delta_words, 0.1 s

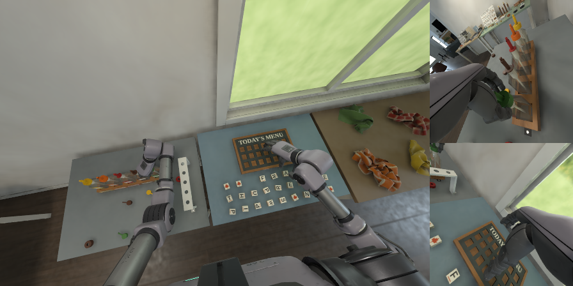R 285 698 197, 0 100 0, -60 0 80, 96, tips 15 -12 123, 26 105 124, 5 106 125, -16 106 122, -40 102 103. L -376 837 164, 0 100 0, 70 0 71, 41, tips 15 -18 124, 23 -75 125, 5 -75 125, -11 -40 66, -27 -37 59. Base. Camera 1789, 0 93 36, 100 0 0

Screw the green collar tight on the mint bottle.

R right 0t500500500i500500500r500500500 L right 1 down 1 away 1 cw 1 close 8t500495500i500504500m500505500r500500500l500500500
